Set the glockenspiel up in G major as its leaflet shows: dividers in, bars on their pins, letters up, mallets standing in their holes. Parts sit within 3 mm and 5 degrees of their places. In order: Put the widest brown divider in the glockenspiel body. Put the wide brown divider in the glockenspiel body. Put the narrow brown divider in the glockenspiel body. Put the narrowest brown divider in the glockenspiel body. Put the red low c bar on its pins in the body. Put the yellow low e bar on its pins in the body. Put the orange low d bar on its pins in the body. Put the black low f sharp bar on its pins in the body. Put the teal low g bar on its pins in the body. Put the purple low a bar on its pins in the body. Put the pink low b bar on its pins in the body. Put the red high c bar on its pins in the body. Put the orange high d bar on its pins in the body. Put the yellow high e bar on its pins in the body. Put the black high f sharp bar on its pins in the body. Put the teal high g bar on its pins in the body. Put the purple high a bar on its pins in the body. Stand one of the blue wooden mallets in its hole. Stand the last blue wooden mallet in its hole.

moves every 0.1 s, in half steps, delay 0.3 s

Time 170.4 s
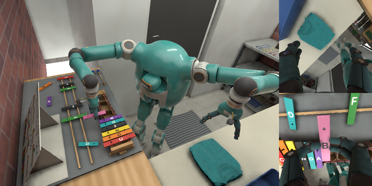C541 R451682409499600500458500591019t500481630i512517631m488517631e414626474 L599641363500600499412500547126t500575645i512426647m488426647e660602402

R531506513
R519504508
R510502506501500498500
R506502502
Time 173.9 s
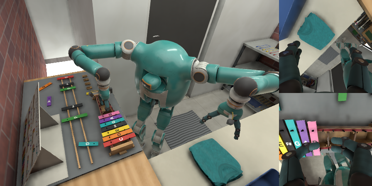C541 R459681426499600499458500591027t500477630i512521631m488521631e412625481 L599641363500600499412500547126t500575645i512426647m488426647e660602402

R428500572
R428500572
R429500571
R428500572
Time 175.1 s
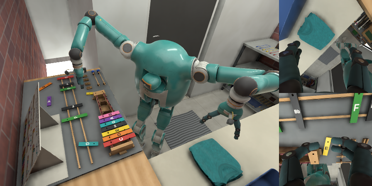C541 R411681474500600499459501591027t500477630i512521631m488521631e427588537 L599641363500600499412500547126t500575645i512426647m488426647e660601402

R429500574
R429500574
R429502574
R431500575
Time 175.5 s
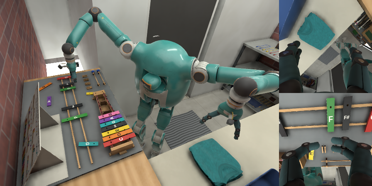C541 R395681490500600499459501591027t500477630i512521631m488521631e433584542 L599641363500600499412500547126t500575645i512426647m488426647e660601402

R432500576
R435504573
R444516563
R456532549
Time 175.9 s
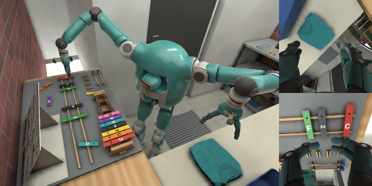C541 R380681507500600499459501591027t500477630i512521631m488521631e434584543 L599641363500600499412500547126t500575645i512426647m488426647e660601402

R471550531500500500500
R486560514
R495552506
R499538502
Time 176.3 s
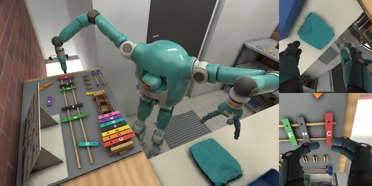C541 R369686519500600499458501591027t500477630i512521631m488521631e430588542 L599641363500600499412500547126t500575645i512426647m488426647e660601402

R500522500
R500510500
hold
R501502498
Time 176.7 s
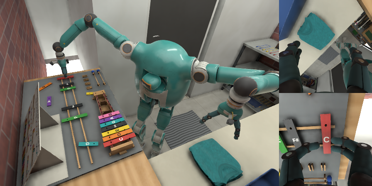C541 R368696521500600499458501591027t500477630i512521631m488521631e426593539 L599641363500600499412500547126t500575645i512426647m488426647e660601402

hold
hold
hold
R497506500
R496512502
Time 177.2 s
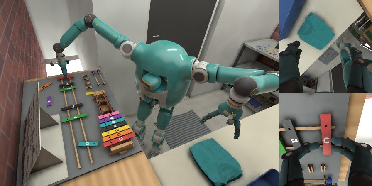C541 R368697521500600500458500591027t500477630i512521631m488521631e425594538 L599641363500600499412500547126t500575645i512426647m488426647e660601402

R493520502
R493522502
R497518500
R498510499
hold
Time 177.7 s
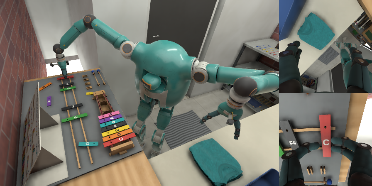C541 R367700521500600500458500591027t500477630i512521631m488521631e424595537 L599641363500600499412500547126t500575645i512426647m488426647e660601402

hold
Rt500506500i500495500m500496500
Rt500507500m500495500
Ri500495500m500495500
Rt500499500i500499500m500498500
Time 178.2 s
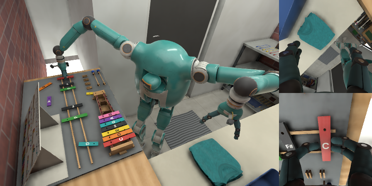C541 R366702521500600500458500591027t500477630i512521631m488521631e423597537 L599641363500600499412500547126t500575645i512426647m488426647e660601402

R500502500t500502497i500497498m500498498
Rm500498498
R500502500t500503498i500497498m500497498
R500498500i500497499m500498500
